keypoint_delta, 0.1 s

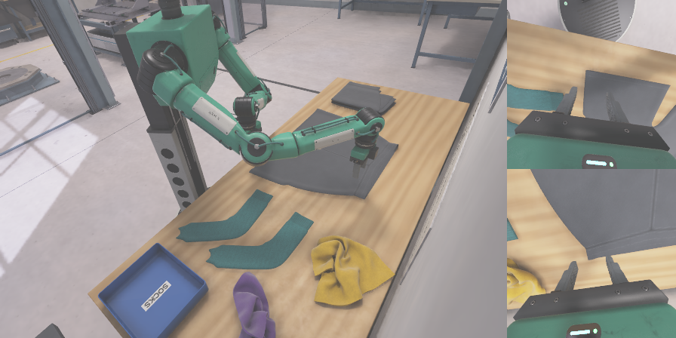R 318 722 757, 0 100 0, 62 0 78, 55. L -82 721 923, 1 100 0, 62 0 79, 55. Base. Camera 1646, -7 67 74, 99 10 0

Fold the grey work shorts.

R500519500500499499500499499 L500519501 B500500500
